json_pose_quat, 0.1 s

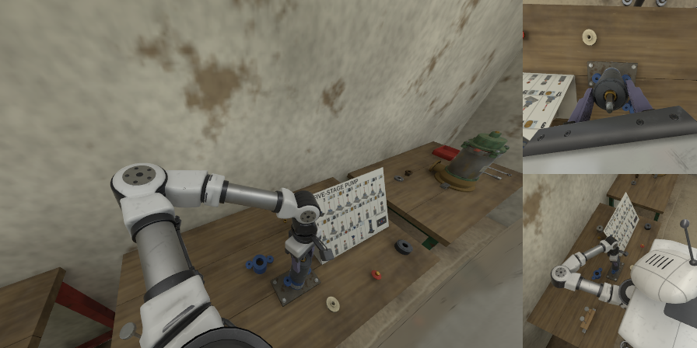R 428 -275 178, -16 -4 -99, -26 97 1, 56. Base. Camera 247 -38 732, 71 -35 -61, -44 -90 0
{"arm": {"position": [0.428, -0.275, 0.178], "rotation": [0.084, 0.130, -0.988, 0.008], "gripper": 0.056}, "base": [0.000, 0.000, 0.000]}

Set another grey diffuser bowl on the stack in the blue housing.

{"arm": {"rotation": [0.084, 0.131, -0.988, 0.007], "gripper": 0.072}}
